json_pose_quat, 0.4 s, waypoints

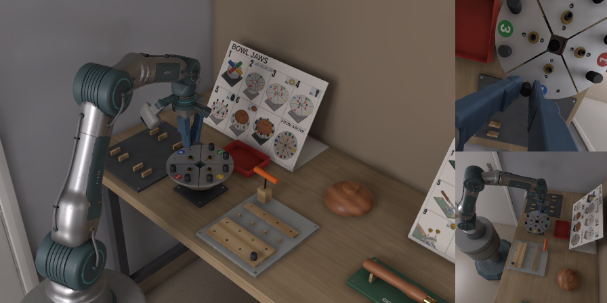R 550 -214 122, 0 -1 -100, -74 67 0, 16. Base. Camera -977 -443 1202, 81 6 -59, 6 -100 -1
{"arm": {"position": [0.550, -0.214, 0.122], "rotation": [0.001, 0.404, -0.915, 0.003], "gripper": 0.016}, "base": [0.000, 0.000, 0.000]}

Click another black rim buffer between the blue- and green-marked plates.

{"arm": {"position": [0.551, -0.216, 0.114], "rotation": [0.005, 0.404, -0.914, -0.013], "gripper": 0.000}}
